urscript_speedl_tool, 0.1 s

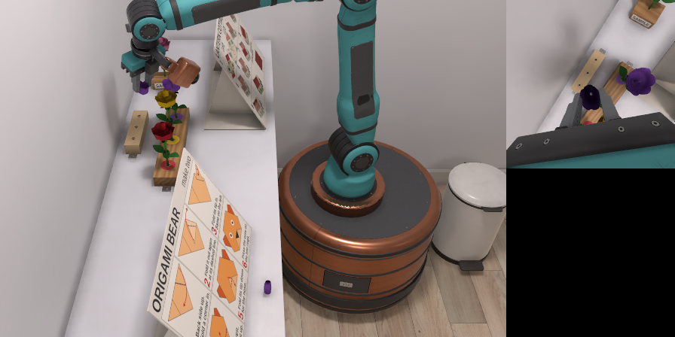R -305 843 1271, -20 96 19, 69 0 72, 31. Base. Camera 1048, 0 67 74, 100 0 0

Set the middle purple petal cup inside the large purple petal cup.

speedl(in_tool([-0.043, 0.153, -0.038, -0.13, -0.04, 0.18]), a=5)
rq_move(185)
set_base([0.000, 0.000, 0.00])
